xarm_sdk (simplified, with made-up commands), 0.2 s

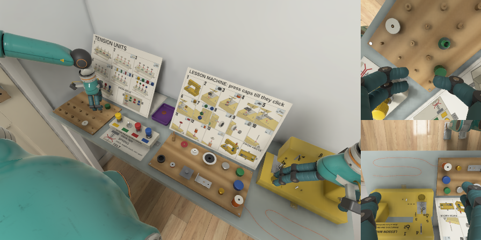R 355 -467 245, 0 0 -100, 0 100 0, 126, tips 0 -75 146, 12 74 147, -12 74 147. L 453 349 67, -1 -1 -100, 80 60 -1, 34, tips 0 26 130, 12 -25 131, -12 -25 131. Base. Camera 78 -225 656, 61 25 -75, 44 -90 6
right.set_servo_cartesian([355.3, -466.5, 244.9, 180.0, 0.1, 179.9])
right.set_gripper_position(850)
right.move_thumb(0.0, -74.9, 145.6)
right.move_index(11.5, 73.6, 146.7)
right.move_middle(-11.5, 73.6, 146.7)
left.set_servo_cartesian([452.9, 348.9, 67.2, -179.5, 0.1, 126.7])
left.set_gripper_position(232)
left.move_thumb(0.0, 26.2, 129.8)
left.move_index(11.5, -25.1, 130.6)
left.move_middle(-11.5, -25.4, 130.7)
base.move(0.0, 0.0, 0.0)

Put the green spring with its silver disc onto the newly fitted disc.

left.set_servo_cartesian([456.4, 394.0, 50.4, -179.7, -0.1, 126.7])
left.move_thumb(0.0, 26.2, 129.9)
left.move_index(11.5, -25.2, 130.5)
left.move_middle(-11.5, -25.1, 130.6)
